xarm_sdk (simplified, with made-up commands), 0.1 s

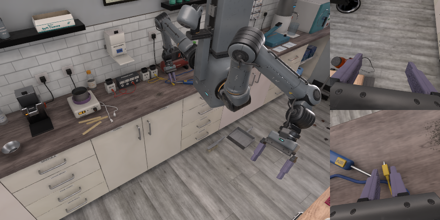R 55 -570 45, -8 50 -86, 99 15 0, 25. L 121 582 387, 62 27 -74, 26 -96 -14, 94. Base. Camera 601 893 1047, -23 -72 -65, -95 32 -2
right.set_servo_cartesian([54.7, -569.6, 44.5, 179.9, -30.2, 98.9])
right.set_gripper_position(225)
left.set_servo_cartesian([120.7, 581.6, 387.3, -169.5, -41.4, 8.3])
left.set_gripper_position(850)
base.move(0.0, 0.0, 0.0)

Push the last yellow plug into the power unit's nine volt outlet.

right.set_servo_cartesian([55.1, -565.6, 32.9, 179.8, -30.2, 102.0])
right.set_gripper_position(180)
left.set_servo_cartesian([120.7, 581.6, 387.2, -169.5, -41.4, 8.2])
base.move(0.1, -0.1, 0.0)
